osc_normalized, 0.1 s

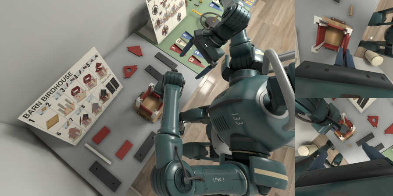R 296 -136 349, 27 22 -94, 64 -77 0, 110. L 354 -26 187, -6 -6 -100, -94 33 4, 7. Base. Camera 443 249 819, -1 -38 -92, -97 -21 10

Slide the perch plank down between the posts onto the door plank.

[0.000, 0.000, 0.000, 0.000, 0.000, 0.000, -0.99, -0.006, -0.005, -0.027, 0.030, -0.026, -0.040, 1.00, 0.000, 0.000, 0.000]
